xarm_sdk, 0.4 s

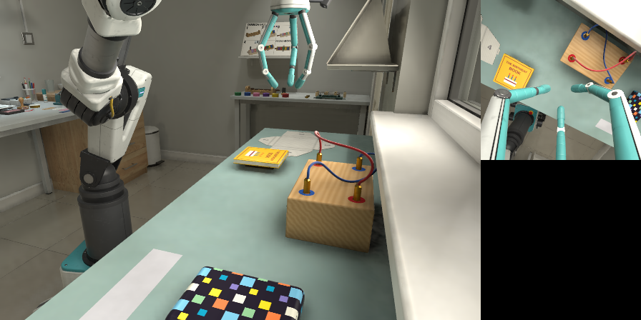R 612 -213 273, 1 0 -100, -25 -97 0, 45, tips 0 -29 200, 25 14 199, -25 14 200. Base. Camera 581 -968 340, -10 94 -32, 99 10 0
arm.set_servo_cartesian([611.9, -213.2, 272.6, -180.0, -0.6, -14.2])
arm.set_gripper_position(219)
arm.move_thumb(0.0, -29.3, 199.7)
arm.move_index(24.9, 14.5, 199.4)
arm.move_middle(-24.7, 14.4, 199.6)
base.move(0.0, 0.0, 0.0)

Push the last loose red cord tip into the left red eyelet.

arm.set_servo_cartesian([575.9, -203.7, 278.7, -180.0, -0.1, -14.3])
arm.set_gripper_position(221)
arm.move_thumb(0.0, -29.0, 199.8)
arm.move_index(24.8, 14.3, 199.4)
arm.move_middle(-24.7, 14.6, 199.5)
base.move(-0.2, -0.2, 0.0)
